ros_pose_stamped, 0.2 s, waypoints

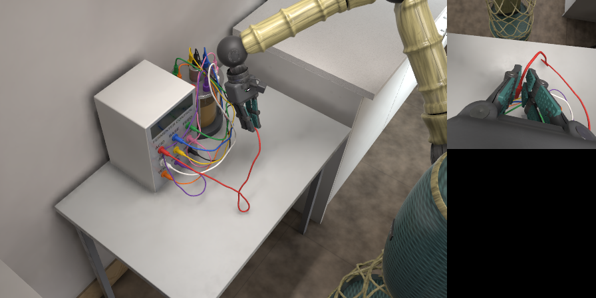R 667 -158 246, -34 21 -91, 52 85 0, 12. Base. Camera 456 805 1283, 19 -62 -76, -95 -31 2
pose: {position: {x: 0.6674, y: -0.1577, z: 0.2457}, orientation: {x: -0.265, y: -0.942, z: -0.057, w: 0.199}}
gripper: {position: 0.0123}
base: {forward: 0.0000, left: 0.0000, turn_left: 0.000}

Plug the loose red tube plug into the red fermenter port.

pose: {position: {x: 0.6844, y: -0.1729, z: 0.2677}, orientation: {x: -0.096, y: -0.961, z: -0.024, w: 0.257}}
gripper: {position: 0.0003}
base: {forward: 0.0000, left: 0.0000, turn_left: -0.001}
